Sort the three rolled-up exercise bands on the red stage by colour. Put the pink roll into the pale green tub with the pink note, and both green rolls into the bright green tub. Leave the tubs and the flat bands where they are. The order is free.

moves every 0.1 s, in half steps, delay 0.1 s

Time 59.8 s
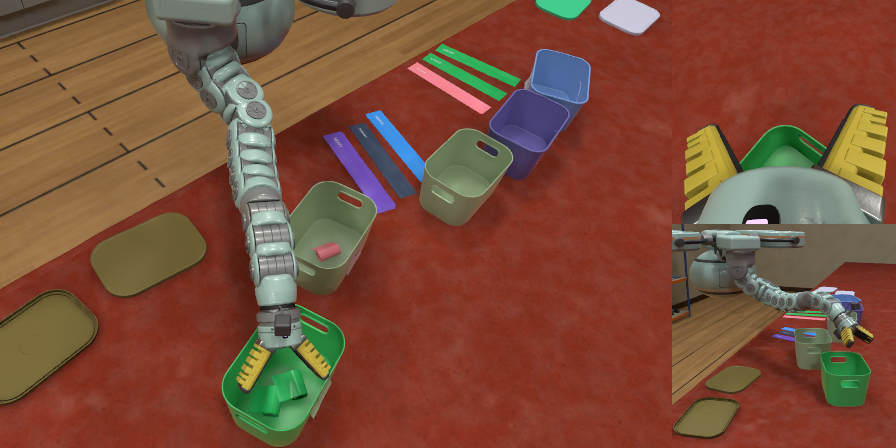C551 R496718340514555418404488475087e480697423

hold
hold
hold
hold
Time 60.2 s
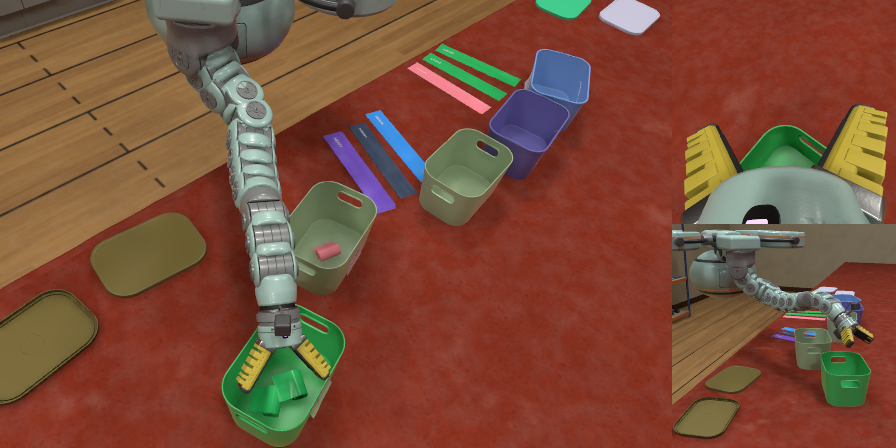C551 R496718340514555418404488475087e480697423

done
